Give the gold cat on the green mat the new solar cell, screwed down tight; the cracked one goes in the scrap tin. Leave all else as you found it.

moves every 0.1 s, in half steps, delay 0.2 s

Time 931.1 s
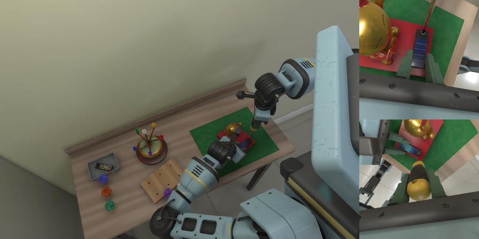C558 R564704364502600499529500596033e637653386 L555741356554573542561501421025e478705272

R499510497498610499500
R499510497497610501500e504496501
R499510497499610502500e510490502
R496510499499610502500
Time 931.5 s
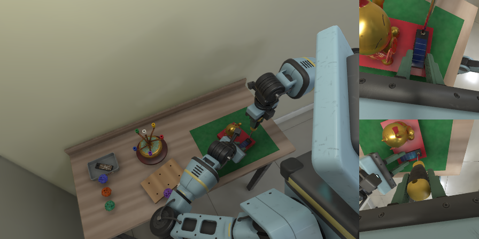C558 R564704364502600498588500547033e638653386 L555741356554573542561501421025e478705272

R496510499497610501500
R496510499499612502500
R496510499499610502500
R496510500499610504500
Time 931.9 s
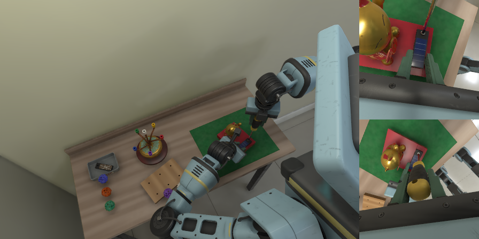C558 R564704364500600498594499466033e639650386 L555741356554573542561501421025e478704272

R497510501499610504500e506488500
R497510503499610502500e504486500
R495508502499612502500
R497508503501612503500
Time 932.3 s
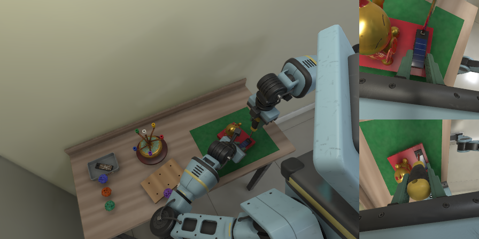C558 R564704364498600499539500408033e639648386 L555741356554573542561501421025e478704272

R497508503501610503500
R499508504501610503500
R499508504501610503500
R499508504502610501500
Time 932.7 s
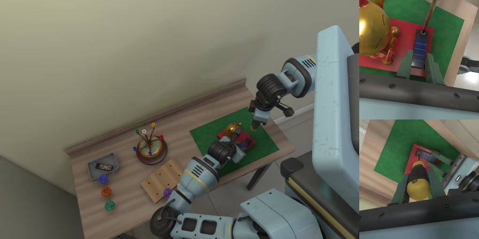C558 R564704364499600501458500409033e639646385 L555741356554573542561501421025e478705272

R499508504502612501500e495482496
R501508503502612501500e498482495
R501508503502610501500e498484495
R501508503500608500500
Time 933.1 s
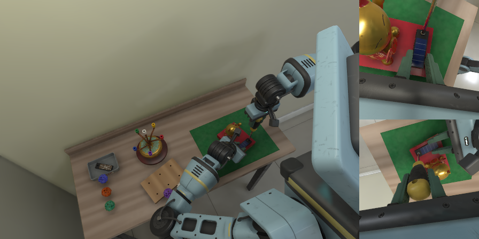C558 R564704365500600502405501470033e638643384 L555741356554573542561501421025e478705272

R501508503500602500500
R502508501500588500500
R502500501500552500500
R500492500500512500500
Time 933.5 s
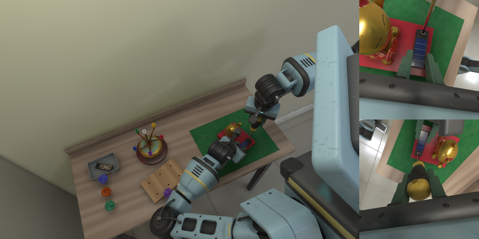C558 R564704365501600502411500545033e637639383 L555741356554573542561501421025e478705272

R500490500500466500500
R498494499502430501500
R498500499502408501500
R497500501503396499500
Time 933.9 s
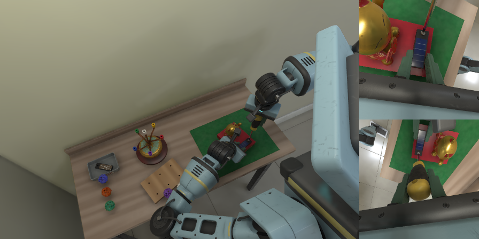C558 R564703365501600502409500541033e638639383 L555741356554573542561501421025e478705272

R497500501501392498500
R498500499500392500500e504508506
R498500499500390500500
R501498498500390500500
